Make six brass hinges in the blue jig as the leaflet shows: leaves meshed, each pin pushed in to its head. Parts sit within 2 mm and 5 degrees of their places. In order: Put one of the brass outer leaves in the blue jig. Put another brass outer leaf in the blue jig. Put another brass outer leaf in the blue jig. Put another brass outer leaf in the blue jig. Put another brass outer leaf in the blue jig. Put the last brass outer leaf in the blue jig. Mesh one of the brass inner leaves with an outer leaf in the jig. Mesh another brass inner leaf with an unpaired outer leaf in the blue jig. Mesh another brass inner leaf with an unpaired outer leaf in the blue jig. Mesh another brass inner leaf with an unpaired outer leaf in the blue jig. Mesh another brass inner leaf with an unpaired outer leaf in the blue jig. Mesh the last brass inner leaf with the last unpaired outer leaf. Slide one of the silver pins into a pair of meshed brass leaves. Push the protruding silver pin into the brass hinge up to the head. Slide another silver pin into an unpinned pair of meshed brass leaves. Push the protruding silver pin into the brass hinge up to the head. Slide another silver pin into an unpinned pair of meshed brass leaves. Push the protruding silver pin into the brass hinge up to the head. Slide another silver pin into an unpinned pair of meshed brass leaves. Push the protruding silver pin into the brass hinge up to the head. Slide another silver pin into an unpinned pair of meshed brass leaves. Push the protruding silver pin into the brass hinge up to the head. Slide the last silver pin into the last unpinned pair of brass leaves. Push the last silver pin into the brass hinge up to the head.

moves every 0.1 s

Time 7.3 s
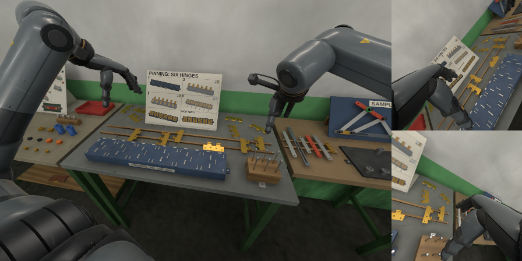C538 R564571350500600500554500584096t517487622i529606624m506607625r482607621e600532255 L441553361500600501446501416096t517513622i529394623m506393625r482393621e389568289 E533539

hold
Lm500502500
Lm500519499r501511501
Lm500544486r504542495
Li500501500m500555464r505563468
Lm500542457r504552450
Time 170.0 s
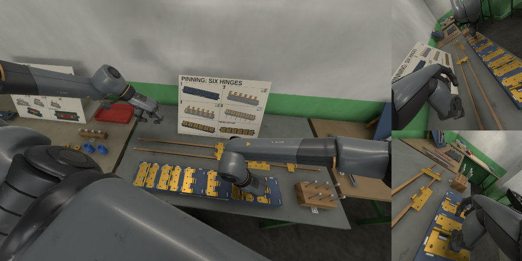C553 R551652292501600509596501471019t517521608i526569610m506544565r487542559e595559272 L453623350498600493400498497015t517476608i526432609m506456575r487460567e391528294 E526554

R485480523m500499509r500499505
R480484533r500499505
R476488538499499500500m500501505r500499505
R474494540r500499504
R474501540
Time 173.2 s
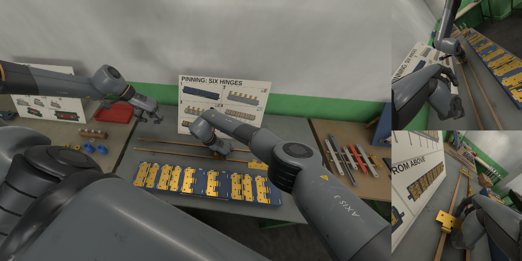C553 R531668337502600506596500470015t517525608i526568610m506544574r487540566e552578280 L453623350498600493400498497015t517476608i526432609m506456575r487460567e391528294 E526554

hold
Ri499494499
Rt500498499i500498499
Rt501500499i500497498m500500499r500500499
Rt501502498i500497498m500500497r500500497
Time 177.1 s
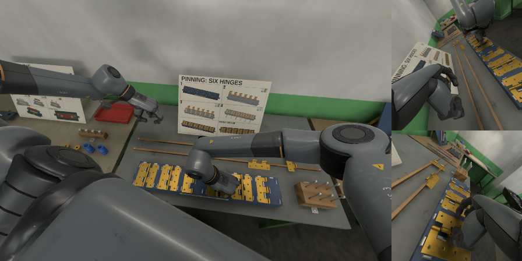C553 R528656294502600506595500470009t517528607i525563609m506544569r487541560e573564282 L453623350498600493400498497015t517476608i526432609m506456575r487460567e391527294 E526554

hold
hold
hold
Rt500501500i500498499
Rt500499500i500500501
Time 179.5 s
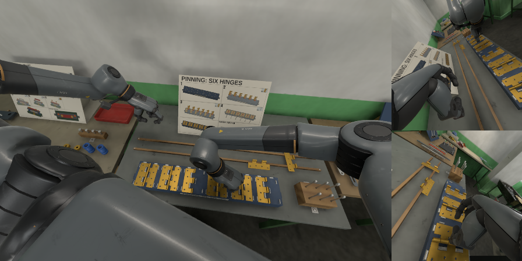C553 R531649296500600508591503458007t518529608i525562609m506544575r487540566e580560281 L453623350499600493400498497015t517476608i526432609m506456575r487460567e391527294 E526554

R515491513502519505500t500499500i500500501m500500501r500500501
R515493513502519505500t500502499i500499499m500500499r500500499
R515494513503518504500t499501501i500502501m500500501r500500501
R515495513503518504500
R515496513503518504500
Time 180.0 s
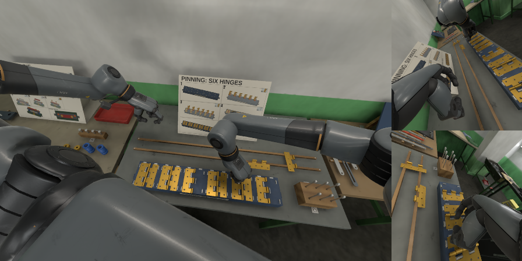C553 R539645303495599513571513431005t517530607i525561609m506544574r487540566e590559276 L452623350499600493400498497015t517476608i526432609m506456575r487460567e391527294 E526554

R514497513503519504500
R515498513504519503500
R515499512504518503500
R515501512504518503500
R514502513504518503500
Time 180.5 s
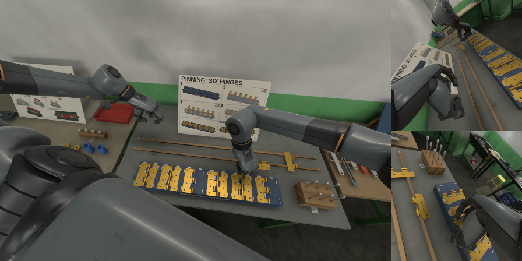C553 R548644311495597522539522411006t517531608i525562609m506544575r487540567e597560270 L453623350499600493400498497015t517476608i526432609m506456575r487460567e391527294 E526554

R514504513504518502500
R514506513505518502500
R514507513505519502500
R514509512505519501500
R513510512505518501500
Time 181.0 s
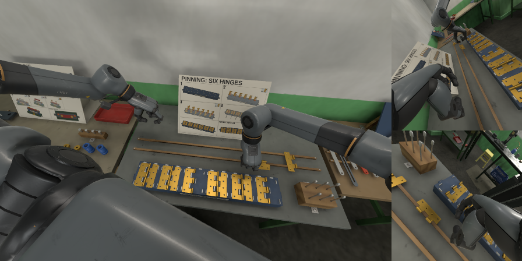C553 R555647318501595531506531405006t517531608i525562609m506544575r487540567e600563267 L453623350498600493400498497015t517476608i526432609m506456575r487460567e391527294 E526554

R514512513505518501500
R513513513505517500500
R512513511505515500500
R509510508504512500500
R506506505502508500500
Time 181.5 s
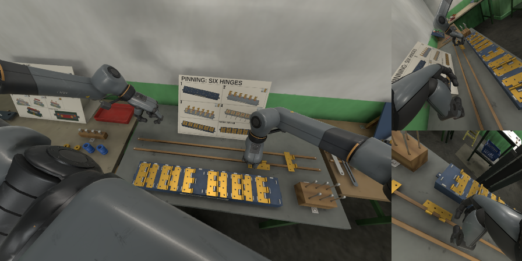C553 R562654324511592537478538410006t517531608i525562609m506544575r487540567e601567264 L453623350498600493400498497015t517476608i526432609m506456575r487460567e391527294 E526554

R502504503501504500500
R501501501501502500500
R500500500
hold
hold
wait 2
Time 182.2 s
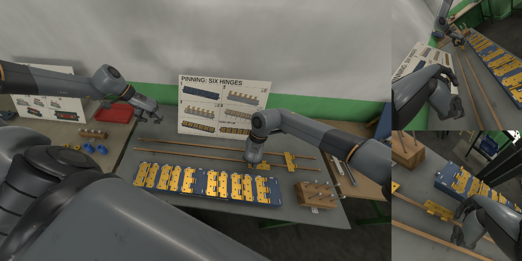C553 R563655325512592537474539412006t517531608i525562609m506544575r487540567e601568264 L453623350498600493400498497015t517476608i526432609m506456575r487460567e391527294 E526554

hold
R504505498
R509512496
R514519495
R514521496499500500500
R510518499
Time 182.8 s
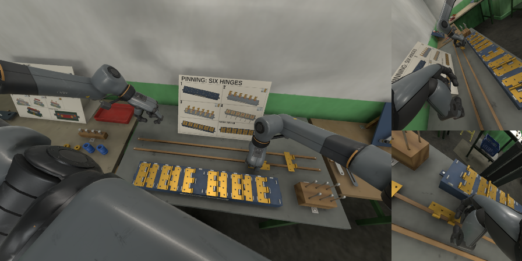C553 R568662323512592537475539411006t517531608i525562609m506544575r487540567e602571262 L453623350498600493400498497015t517476608i526432609m506456575r487460567e391527294 E526554

R503512502
R500507502
R500504501
hold
hold
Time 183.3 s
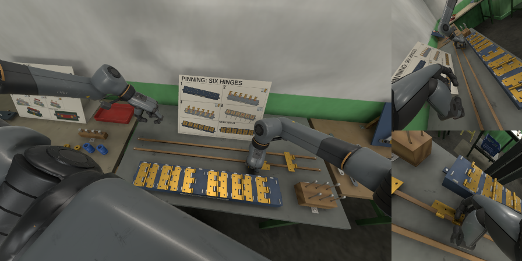C553 R569665324512592536475538411006t517531608i525561609m506544575r487540567e600573263 L453623350499600493400498497015t517476608i526432609m506456575r487460567e391527294 E526554

hold
Rt501503500i500497500
Rt500505500i499495500
hold
Rt500504500i500495500
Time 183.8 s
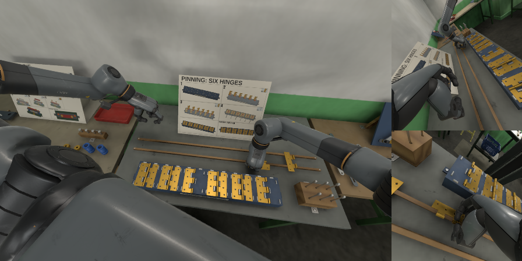C553 R569665324512592536475538411000t517535608i525557609m506544575r487540567e600573263 L453623350498600493400498497015t517476608i526432609m506456575r487460567e391527294 E526554

Rt500503499i499495500
Rt500498499i499495500
Rt501502498i500497498r500500499
Rt501504497m500500498r500500498
Rt501507497i500496497m500500497r500500497
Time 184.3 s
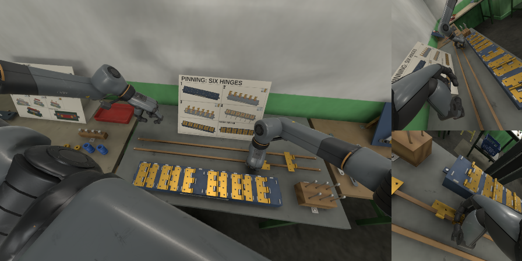C553 R569665324512592537475539411000t517535607i525554609m506544574r487540566e600573263 L453623350498600493400498497015t517476608i526432609m506456575r487460567e391527294 E526554

Rt501507498r500500497
Rt501507498i500494497m500500497
Rt501508497r500500498
Ri499493496m500500498
Ri499492495r500501498
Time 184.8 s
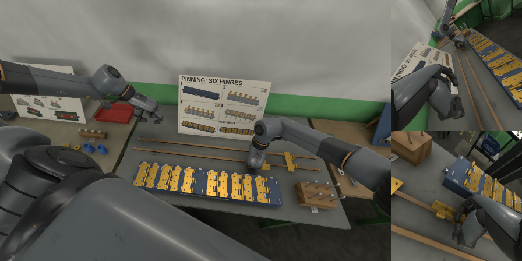C553 R569665324512592536475539411000t517536607i525554609m506544570r487540562e600573263 L453623350498600493400498497015t517476608i526432609m506456575r487460567e391527294 E526554

R500498500t502508497i499491495m500500499
R500494500500499500500t502509496i499491494m500500499
R500488498500498500500
R500482496499496500500t502510495i499489493m500500499r500500499
R501478492497492500500
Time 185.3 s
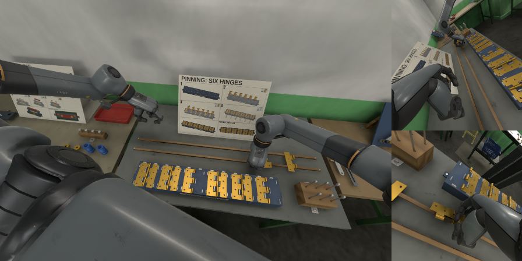C553 R569660323511593536479538410000t516537607i525554609m506544569r487541561e602570262 L453623350498600493400498497015t517476608i526432609m506456575r487460567e391527294 E526554

R502476488495487500500t503511495i499488492m500500498r500500499
R502478485495484500500
R502480484494483500500t503512494i499487491r500500499
R503482483494483499500
R502484483494482499500t503513493i499486490m500500499
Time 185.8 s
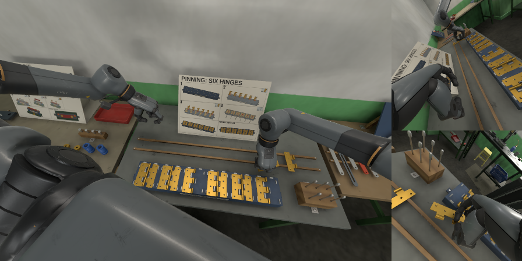C553 R570649314501596529507529405000t516537607i525554609m506544567r487541559e607562260 L453623350498600493400498497015t517476608i526432609m506456575r487460567e391527294 E526554

R502487484494482498500
R502490483493482497500t504515492i499485489r500501499
R501492483494482497500
R501494483494482497500
R502496483494482497500t504516492i499484488m500501499r500500499
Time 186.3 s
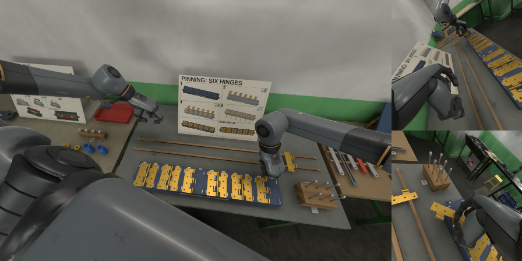C553 R570644306498598519537518409000t516537607i525554609m506544566r487542559e608557260 L453623350498600493400498497015t517476608i526432609m506456575r487460567e391527294 E526554

R502499483495482496500
R501501483495482496500t504517491i499483487m500501498r500500499
R501502484496482496500t504518490i499482486
R501504483496482495500
R501505482496482495500
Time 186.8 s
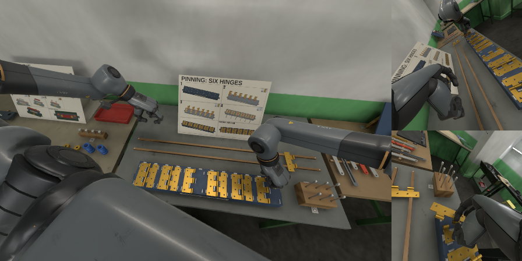C553 R571645296501600509569506428000t516537608i525554609m506545564r487542557e608554260 L453623350498600493400498497015t517476608i526432609m506456575r487460567e391527294 E526554

R500506483496483495500
R501507483497483495500
R501509483497482494500
R501510483498482494500
R500510484498484495500
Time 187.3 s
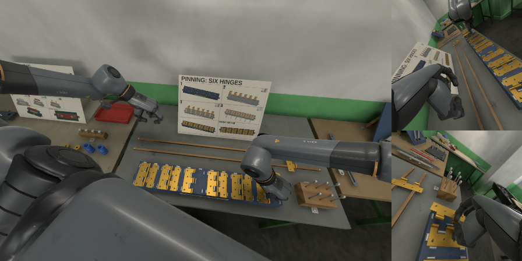C553 R571649287507600506588496452000t516537608i525554609m506545564r487542557e606554262 L453623350498600493400498497015t517476608i526432609m506456575r487460567e391527294 E526554

R500508486498487496500
R500506490499490496500
R500504494500494497500
hold
R500501499
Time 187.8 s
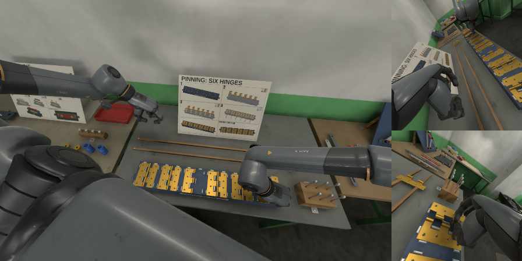C553 R572652283512599506594491466000t516537608i525554609m506545564r487542557e605555264 L453623350498600493400498497015t517476608i526432609m506456575r487460567e391527294 E526554

hold
hold
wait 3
R499502499501500502500
R498505498503500503500t505517491i499482485r500501499
R499506498504500503500
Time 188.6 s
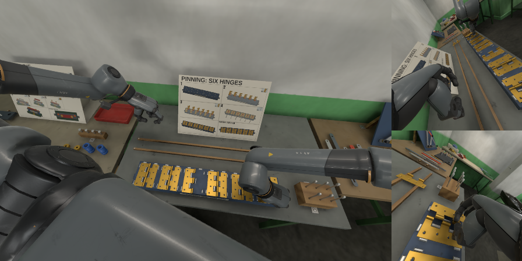C553 R571654282509599508594494466000t516537608i525554609m506545564r486543557e605555263 L453623350498600493400498497015t517476608i526432609m506456575r487460567e391527294 E526554

R499507498503500502500
R500507499
R500506500
R500504500
R499503500
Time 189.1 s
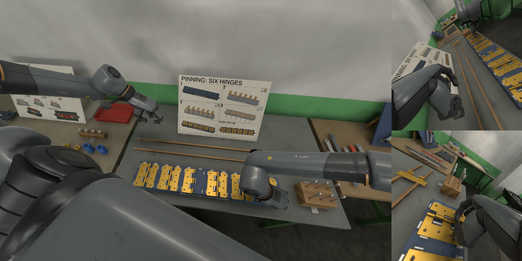C553 R571657282508599510594496466000t516537608i525554609m506545564r486543556e605557263 L453623350498600493400498497015t517476608i526432609m506456575r487460567e391527294 E526554

hold
hold
R500500500
R500498500500500501500
R500496500500499501500
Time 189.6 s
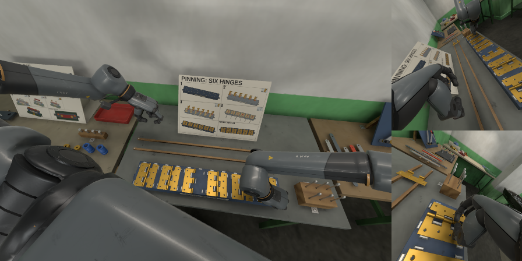C553 R571656282507599510594497466000t516537608i525554609m506545564r486543556e606557263 L453623350498600493400498497015t517476608i526432609m506456575r487460567e391527294 E526554

R500495500501499501500
R499498499
R499502499
R500504500
R501504501
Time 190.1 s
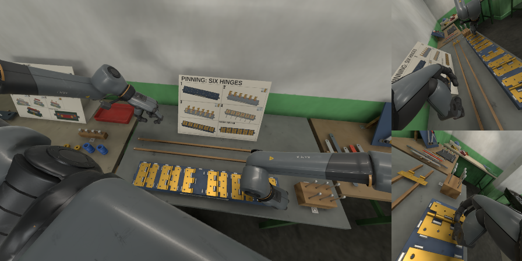C553 R571657282506599511594498466000t517537608i525554609m506545564r486543556e606557262 L453623350498600493400498497015t517476608i526432609m506456575r487460567e391527294 E526554

R500504500
Ri499481484
R500503500
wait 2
R500500500
hold
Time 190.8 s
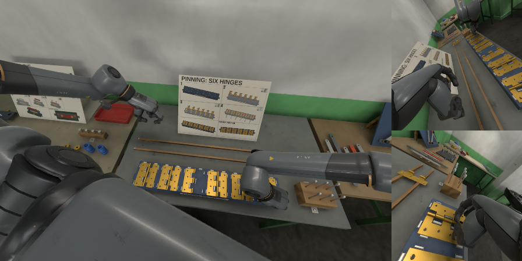C553 R571657282506599511594498466000t517537608i525554609m506545564r486543556e606557262 L453623350498600493400498497015t517476608i526432609m506456575r487460567e391527294 E526554

hold
hold
R500500500
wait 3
Rt503512494i499486489
Rt501504498i500495497
Rt500499500i500501500
Rt500498500i500502500
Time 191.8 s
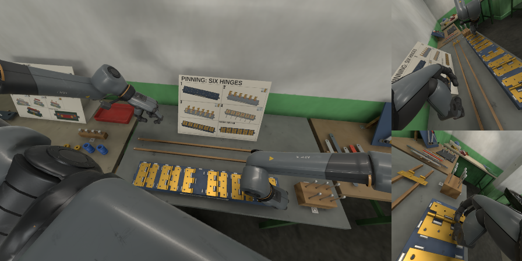C553 R571657282506599511594498466000t516537608i525554609m506545564r486543556e606557262 L453623350498600493400498497015t517476608i526432609m506456575r487460567e391527294 E526554

Rt500497500i500502500
Rt500497500i500502500
Rt500493501i501507500m500499502r500499502
Rt501493501m500499505r500498506
Rt501493500m500500506r500497507
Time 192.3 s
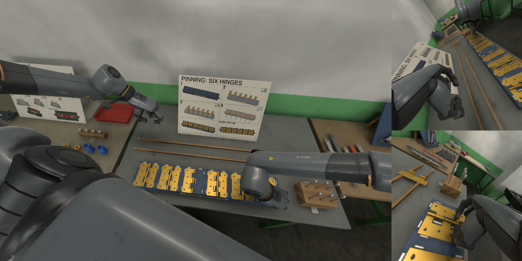C553 R571657282506599511594498466006t517531608i525561609m506544566r487542559e606557263 L453623350498600493400498497015t517476608i526432609m506456575r487460567e391527294 E526554

Rt501495500i500501500m500500506r500498506
Rm500500506r500499504
Rt500502500r500500503
Rt500504500m500500503
hold
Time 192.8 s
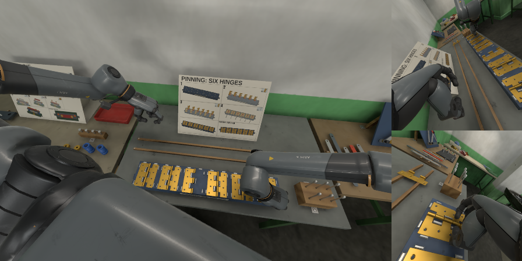C553 R571657282506599511594498466009t518528608i525562609m506544574r487540566e606557262 L453623350498600493400498497015t517476608i526432609m506456575r487460567e391527294 E526554

Rt500503500
Rt500497500i501504500
R500499500t500493500i501507499
R500496500
R502488501i500503500
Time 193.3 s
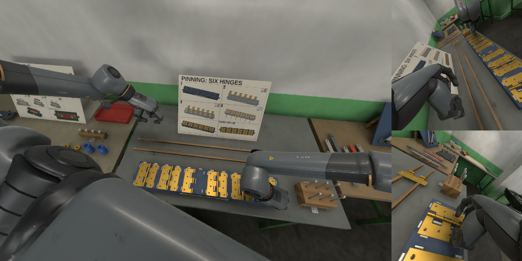C553 R571657282506599511594498466013t518526608i526567609m506544575r487540566e606556262 L453623350498600493400498497015t517476608i526432609m506456575r487460567e391527294 E526554

R505478503499499501500
R509469507
R514463512
R519460517499499500500
R523461521499498501500
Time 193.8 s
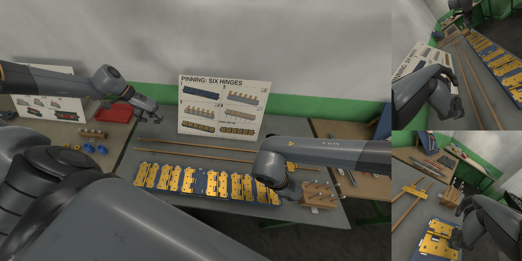C553 R577639287505599510595498468017t518523608i526569609m506544575r487540566e611543257 L453623350499600493400498497015t517476608i526432609m506456575r487460567e391527294 E526554

R528466525
R531475527499498501500
R533489529
R534502530499498501500
R532518529499498501500
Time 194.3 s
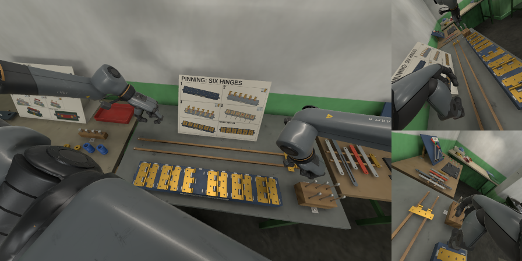C553 R593630302503600508596500471017t518523608i526569609m506544575r487540566e615535250 L453623350499600493400498497015t517476608i526432609m506456575r487460567e391527294 E526554

R529530526499498501500
R525538523
R522542519500499500500
R517541515500499500500
R513535512
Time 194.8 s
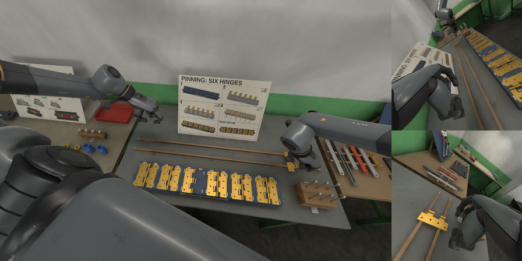C553 R606647312502600506596500473017t518523608i526569609m506544575r487540566e612547255 L453623350498600493400498497015t517476608i526432609m506456575r487460567e391527294 E526554

R508525508501499501500
R504516504
R502507501
hold
hold
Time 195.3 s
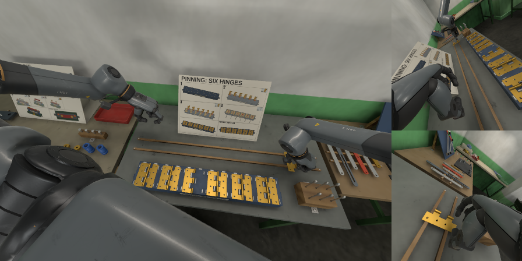C553 R609656316501600506597501474017t518523608i526569609m506544575r487540566e611552257 L453623350498600493400498497015t517476608i526432609m506456575r487460567e391527294 E526554

hold
R500500500
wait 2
R501506505
R503512510500500499500
R505518514
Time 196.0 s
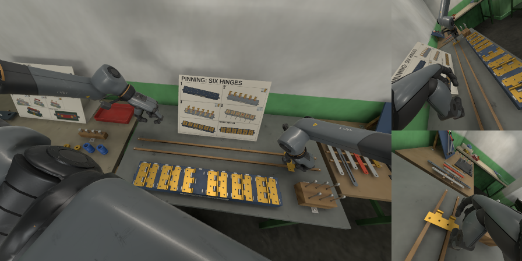C553 R610659318501600506597500474017t518523608i526569609m506544575r487540566e609554259 L453623350498600493400498497015t517476608i526432609m506456575r487460567e391527294 E526554

R505521515
R503518510
R501513503
R501508500
R501504499
